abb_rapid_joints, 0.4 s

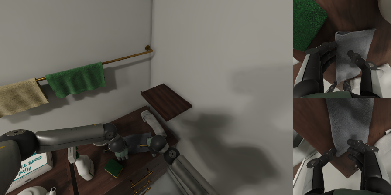R joints 0 12 -29 104 -7 -76 38, 494 -95 45, 38 5 -92, 92 0 38, 28, tips 0 -24 145, 23 22 147, 0 22 146, -23 22 147. L joints 65 26 -103 96 -58 -38 -29, 492 82 43, 27 -4 -96, 96 0 27, 28, tips 0 24 145, 23 -22 147, 0 -22 147, -23 -22 147. Torso joints 875. Base. Head -8 42. Camera 138 -11 808, 73 -10 -67, -14 -99 0
T_ROB_R: MoveAbsJ [-0.2,12.3,-28.9,103.7,-7.2,-76.4,38.2], vmax, fine, tool0;
T_ROB_R: g_MoveTo 28.3;
T_ROB_R: Set_thumb [0.0,-23.8,144.9];
T_ROB_R: Set_index [23.0,21.9,146.7];
T_ROB_R: Set_middle [0.0,22.2,146.3];
T_ROB_R: Set_ring [-23.0,22.0,146.5];
T_ROB_L: MoveAbsJ [65.3,26.1,-102.9,95.6,-57.6,-37.5,-28.6], vmax, fine, tool0;
T_ROB_L: g_MoveTo 28.0;
T_ROB_L: Set_thumb [0.0,23.6,144.8];
T_ROB_L: Set_index [23.0,-21.6,146.8];
T_ROB_L: Set_middle [0.0,-22.1,146.7];
T_ROB_L: Set_ring [-23.0,-21.9,146.8];
Set_torso [874.9];
Set_base [0.0,0.0,0.0];
Set_head [-8.0,41.9];

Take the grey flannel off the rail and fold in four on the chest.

T_ROB_R: MoveAbsJ [-1.7,14.6,-30.1,108.8,-5.9,-77.5,39.1], vmax, fine, tool0;
T_ROB_R: g_MoveTo 28.4;
T_ROB_R: Set_thumb [0.0,-24.1,144.9];
T_ROB_R: Set_index [23.0,21.8,146.8];
T_ROB_R: Set_middle [0.0,22.2,146.2];
T_ROB_R: Set_ring [-23.0,22.4,146.5];
T_ROB_L: MoveAbsJ [67.2,26.7,-101.7,98.2,-61.8,-36.0,-27.0], vmax, fine, tool0;
T_ROB_L: Set_thumb [0.0,24.0,144.7];
T_ROB_L: Set_index [23.0,-21.1,146.4];
T_ROB_L: Set_middle [0.0,-22.4,146.6];
T_ROB_L: Set_ring [-23.0,-22.3,146.9];
Set_base [0.0,-0.1,0.0];
